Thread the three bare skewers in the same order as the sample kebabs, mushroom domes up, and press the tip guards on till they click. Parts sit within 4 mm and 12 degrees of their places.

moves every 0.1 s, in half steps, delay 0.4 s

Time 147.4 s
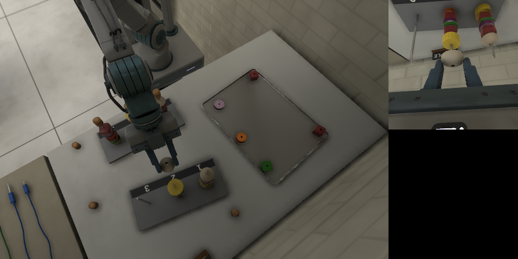C566 R479630277523580444592500539033e432584392

R469500465
R486500483
R496498495500502500500
hold
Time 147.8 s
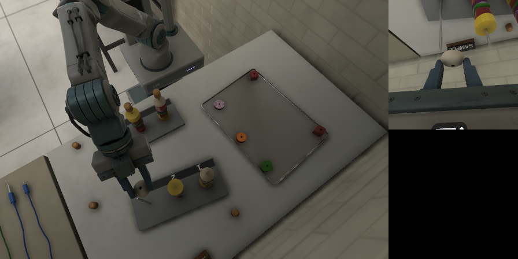C566 R465628262522580444593500537033e428592381

hold
hold
hold
hold
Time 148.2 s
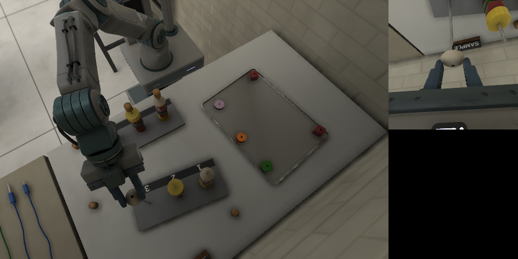C566 R462629259522580444593500537033e427596376

hold
R501500503
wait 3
R501512498
R499526497
R498530499
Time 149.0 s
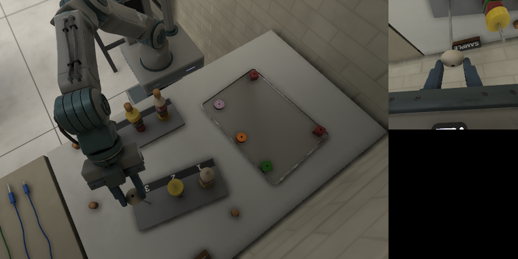C566 R462629260522580444593500536033e427595377

R499524502
R500522500
R500526500
R500538500
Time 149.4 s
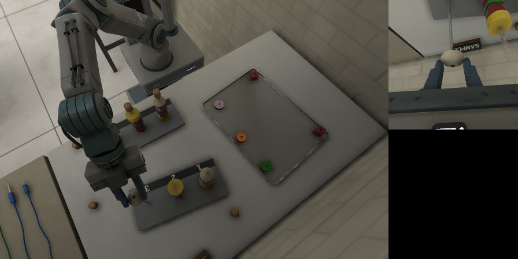C566 R462632259522580444593500536033e427595377

R500550500e485506498
R500560500e484508496
R500562500e489508496
R502560501e491508495
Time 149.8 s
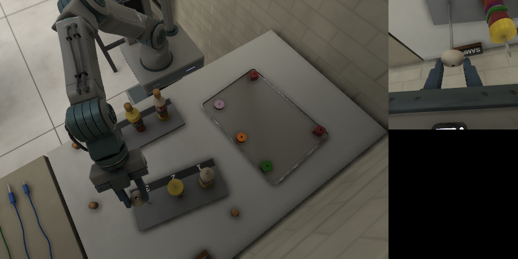C566 R462638259522580444593500536034e426595377

R500562500e492510493
R500562500
R502562501
R500562500
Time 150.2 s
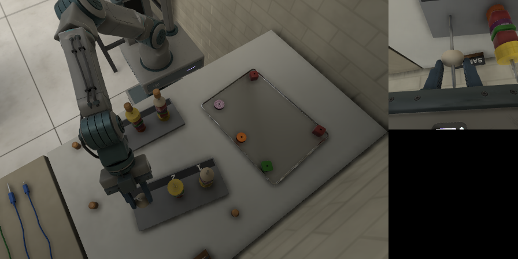C566 R462650259522580444593500536033e423597376

R500560500
R500548500
R499532502500500500523
R499516502
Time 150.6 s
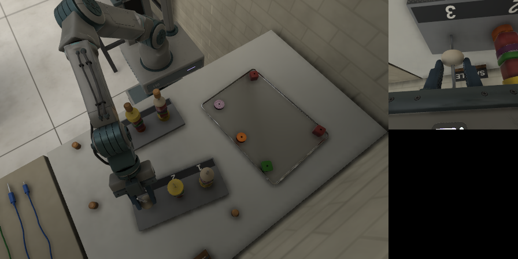C566 R462664259522580444593500536034e422599375

hold
hold
hold
hold
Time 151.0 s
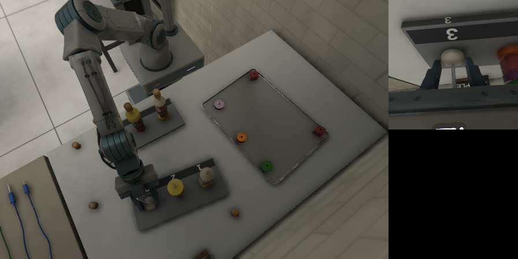C566 R462673259522580444593500536055e422601372

R500484500
R499464502
R498436503
R498414503
R498400503e500482521
R497398505500500500487e502484517
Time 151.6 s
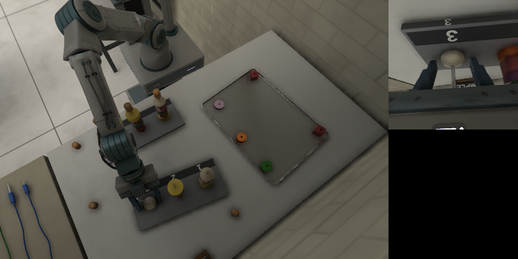C566 R462672259522580444593500536056e422601373

R500398504e510486515
R509398505e517486510
R526402507e527486506
R539408512500502500500e536484506
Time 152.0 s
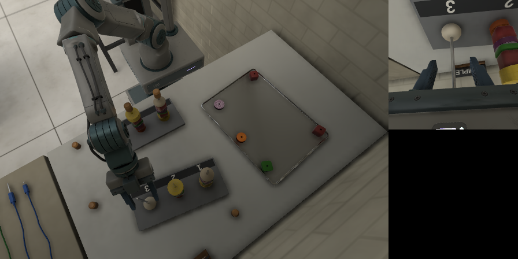C566 R462655260522580444593500536056e422597376

R557422520500506500500e544484508
R571436525500506500500
R585456529499506502500
R590470532499508502500
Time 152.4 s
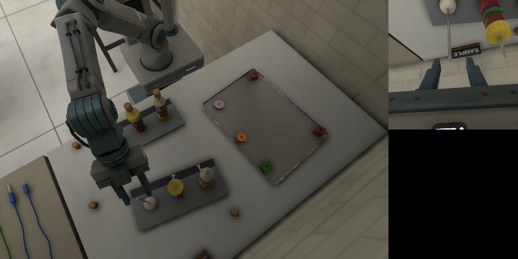C566 R464633261522580444593500536043e426594379

R593486534500508500500
R596498533498508499500
R594512532498508499500
R595518535500508500500e541496504
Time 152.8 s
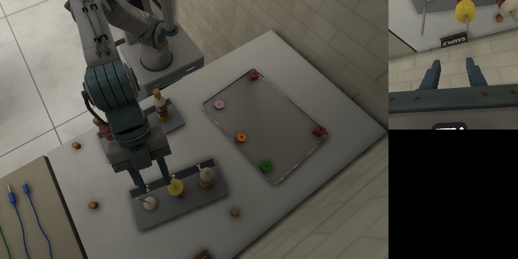C566 R479619266519580443595500532043e436590381

R592526533500508500500
R590534532500508500500
R587538532500508500500
R585542532500508500500
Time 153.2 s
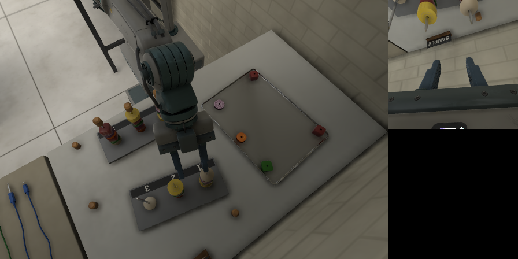C566 R499618273516580442596500527043e447587383

R585550529501508498500
R583556528501508498500
R578558528500508500500
R574560527500508500500e546520487
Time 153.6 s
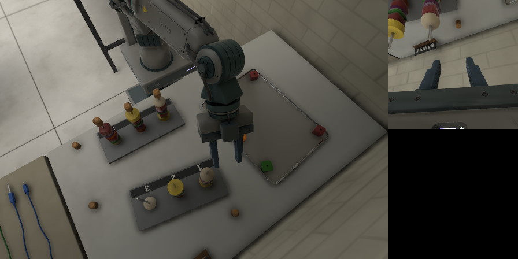C566 R519625280512580441598500520043e457587384

R571568525500508500500e545524484
R567572524500506500500
R564572522500504500500
R556570519500504500500
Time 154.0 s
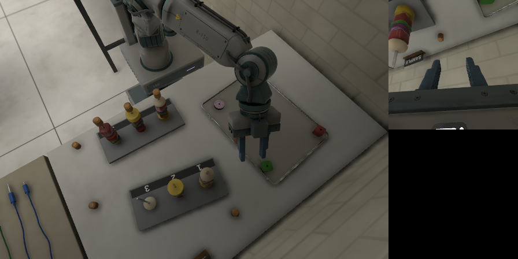C566 R537637286509580440599500514043e468590382

R541556513
R526536510
R510516506
R503506502
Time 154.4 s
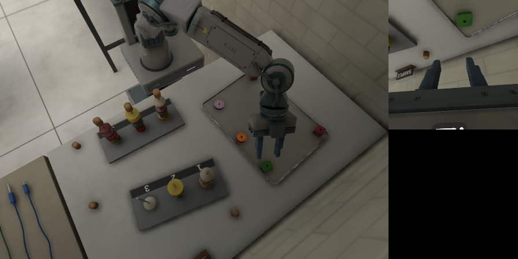C566 R552652292505580440600500509043e478595379

hold
hold
hold
hold
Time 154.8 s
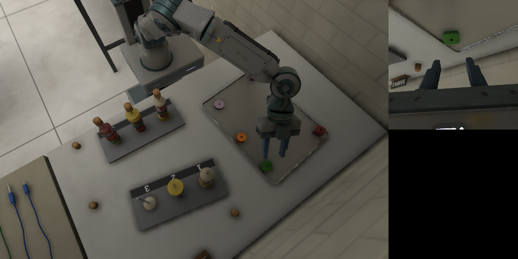C566 R559661294505580440600500508043e483599378

R500510488
R498524478500498500500
R499548477
R499562481500496500500
R501556489e504520481
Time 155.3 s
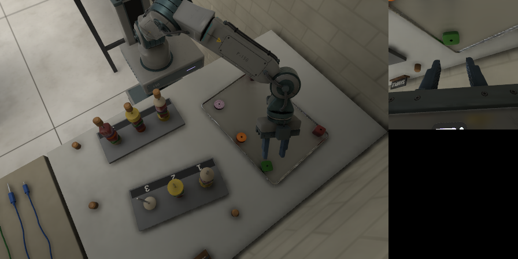C566 R559661294505580440600500508043e483599378

R498538495e500512488
R500516500e500504496
R502504501e501502498
hold
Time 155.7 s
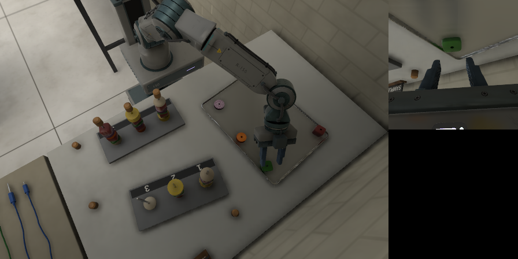C566 R559670290506580440599500510043e485603374

hold
R500502500
R501506498
R503506499
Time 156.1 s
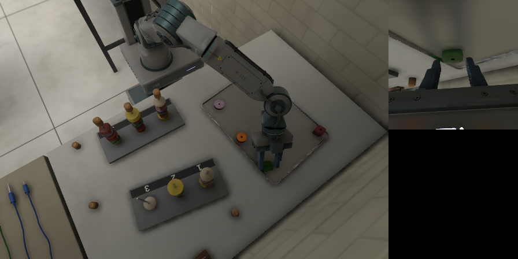C566 R559675289506580440599500511043e485604372

R507500499500500500495
R511498501
R511500501
R506502501
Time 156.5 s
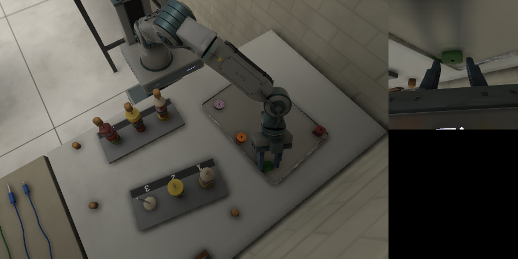C566 R559676289506580440599500511044e485605372

hold
R500506500
R498508499
hold
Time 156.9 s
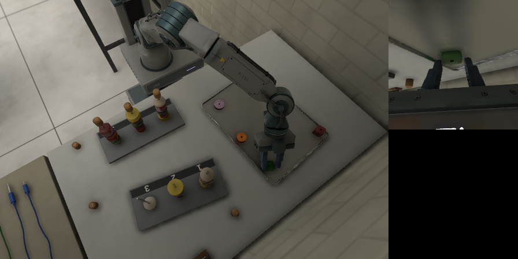C566 R561676289506580440599500511039e486606372

hold
hold
R500500500500500500497
hold
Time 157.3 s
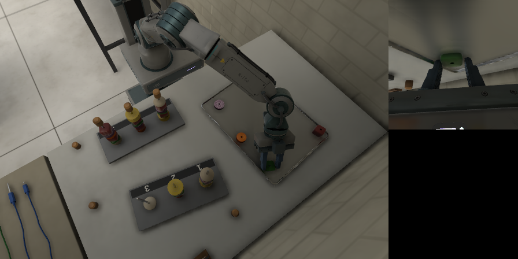C566 R561677289506580440599500510038e487606372

hold
R500500500500500500497
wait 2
R500498500
R500484500
R497466501
R480444496
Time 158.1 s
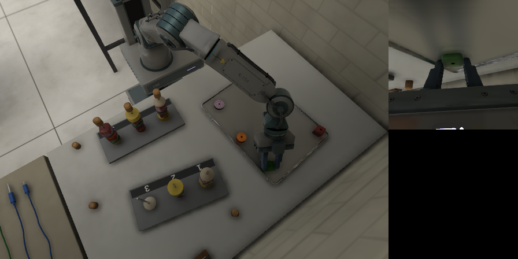C566 R561677289506580440599500510034e487606372

R461428488
R443422482
R436426480500496500500
R429430479500494500500e440468510
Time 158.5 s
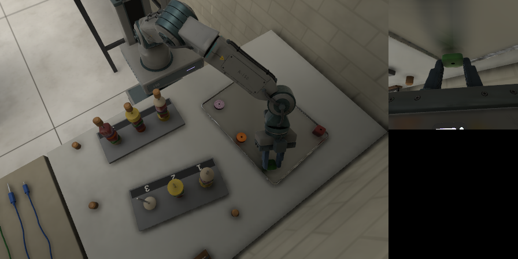C566 R560673289506580440599500511034e486605372

R428432478500494500500e441472508
R426436477500494500500e444474510
R424438476500494500500e446478511
R421442477500492500500
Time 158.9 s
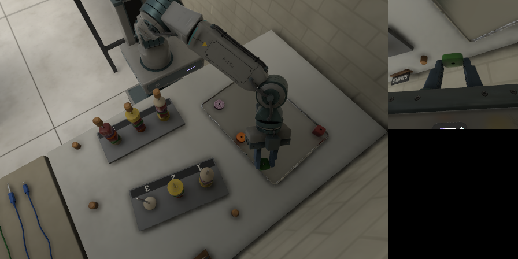C566 R548656285507580440599500512034e477598375

R420444476500492500500
R418444475500492500500
R417448472500492500500
R416452474500492500500
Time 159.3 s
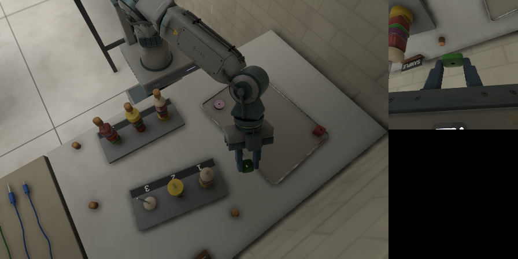C566 R531643280510580441599500517034e465592378

R414458473500490500500
R411462471500492500500e450504495
R409468470500492500500
R408476472500492500500
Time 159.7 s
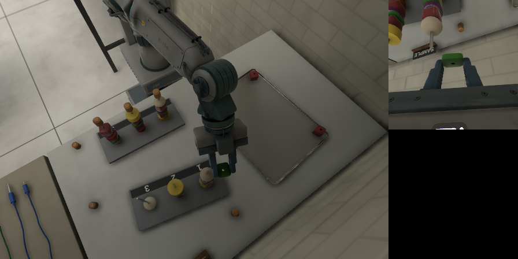C566 R513631275514580441597500523034e454589380

R406484471500492500500
R405496470500494500500
R405510470500494500500
R413524472499494502500
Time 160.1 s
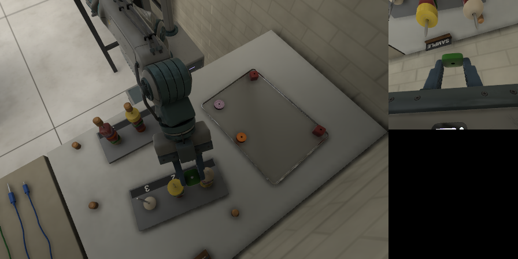C566 R494623269518580442595500530034e444590380

R422536475500496500500e452522487
R443536482500498500500
R463528489
R486514497
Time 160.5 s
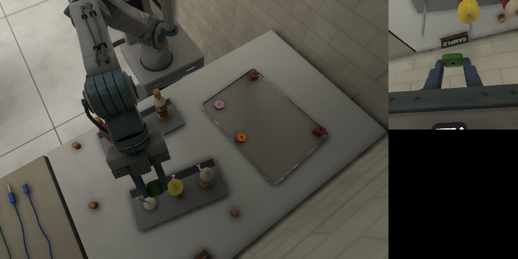C566 R473623263521580443594500535034e434592378

hold
hold
hold
R500512500
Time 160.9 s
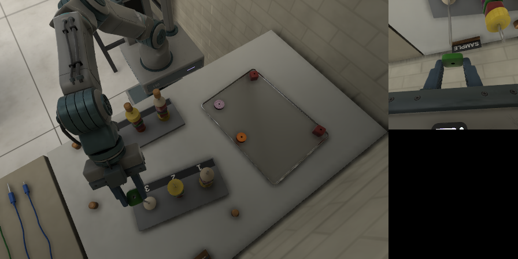C566 R462630259522580444593500536034e426596377

R499524502
R499528502
R499524502
R500524500
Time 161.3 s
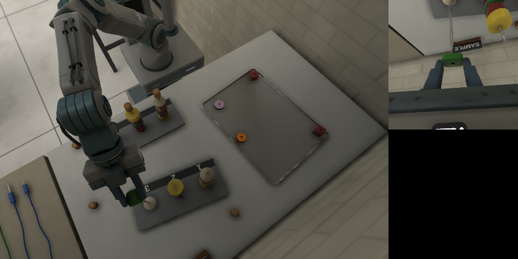C566 R462630259522580443593500536034e426596377

R500530500
R500550500
R500570500
R500582500
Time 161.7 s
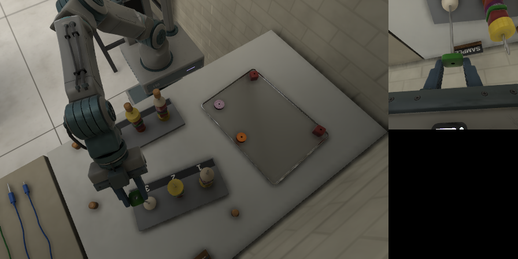C566 R462636260522580443593500536034e425596377

R500586500e485516490
R499586502
R499582502
R502560501
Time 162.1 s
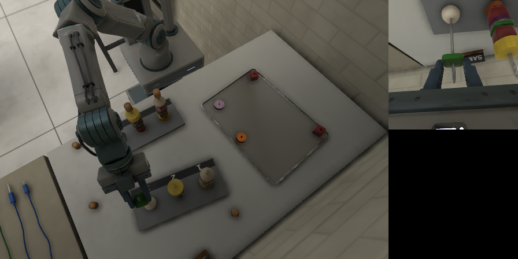C566 R462648259522580444593500536034e423596377

R500538500502500501518
R500516500
hold
hold
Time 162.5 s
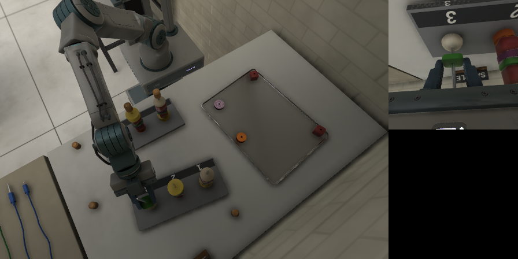C566 R462666260522580444593500536034e421600375

hold
R500500500
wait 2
R499484502
R499462502
R499432502
R500410504
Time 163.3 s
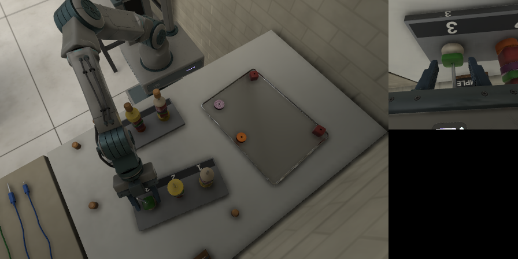C566 R462669260521580444593500536052e421601373

R499396506
R500394504498500499494e504486514
R507396504
R518400508500500500500
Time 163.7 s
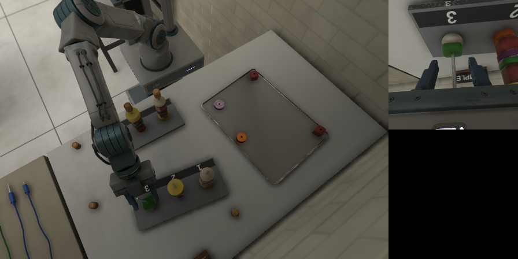C566 R462662260522580444593500536052e421599375

R540408518500496500500
R559422526500494500500
R576446533500494500500
R591468539500494500500
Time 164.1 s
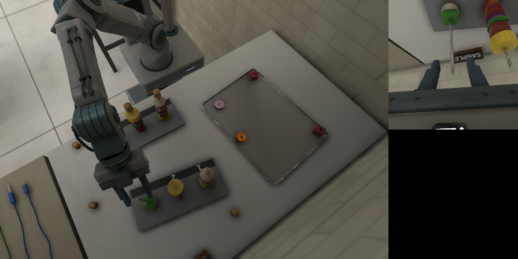C566 R462639261522580444593500536046e423595379

R595488544500492500500
R595502544500490500500e525486512
R596512542500490500500e523490508
R596520542500490500500e526490507
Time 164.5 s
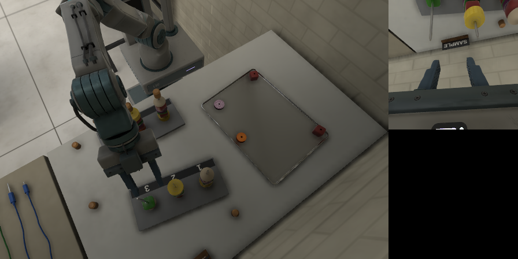C566 R474622266524580445592500539046e431591381

R595524544500490500500e528492507
R593526543500488500500
R591530542500488500500
R591532542500488500500
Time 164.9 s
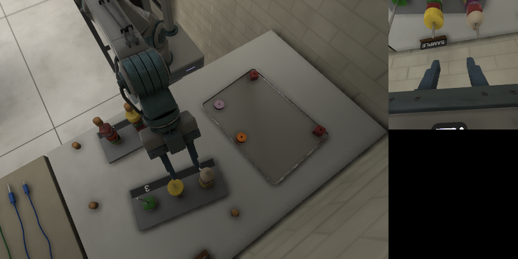C566 R495622275527580446589500545046e437588384

R591534542500488500500
R591534542501488498500
R590536541501488498500e531508485
R590536541500486500500e533512482
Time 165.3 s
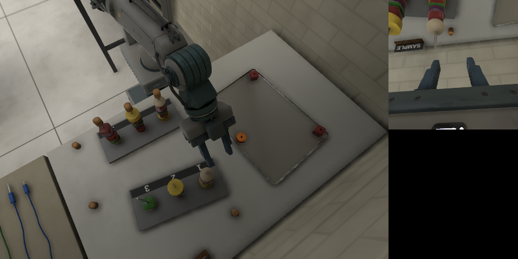C566 R515628284531580448585500552046e444587385

R590538541500486500500e539512483
R591538542500488500500e543514485
R591536542500488500500
R590536541500488500500
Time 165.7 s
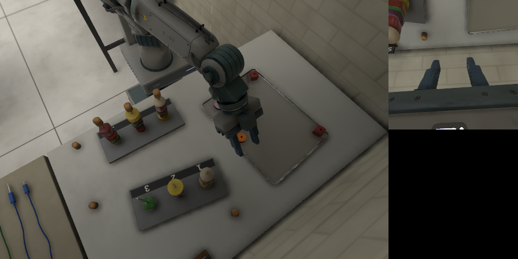C566 R535635293536580452580500560046e451587383

R590536541500490500500
R591534539500490500500
R592534540498490499500
R591532542499490497500e557530488
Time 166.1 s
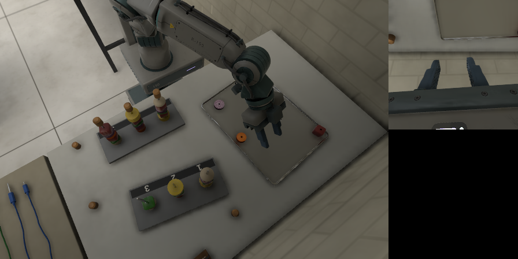C566 R555643302540580455574500567046e460590379

R591530542501490498500e560534487
R590528541500492500500e566536493
R591524542500494500500
R588518540500494500500
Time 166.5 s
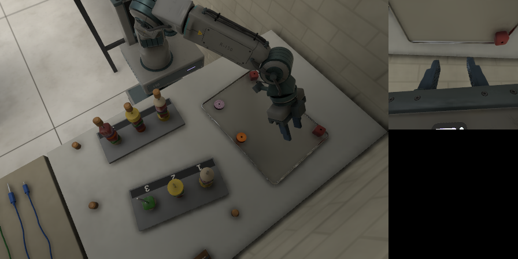C566 R575651310543580458569500573046e473595377

R568510531
R544506520
R520500509
R505500503
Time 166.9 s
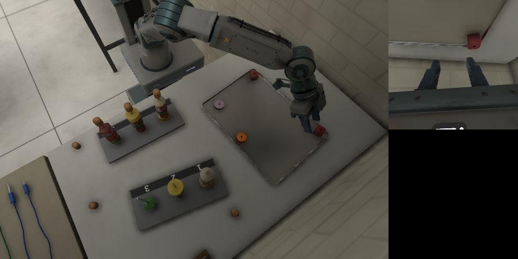C566 R595658319546580462564500577046e487603375

hold
hold
hold
hold
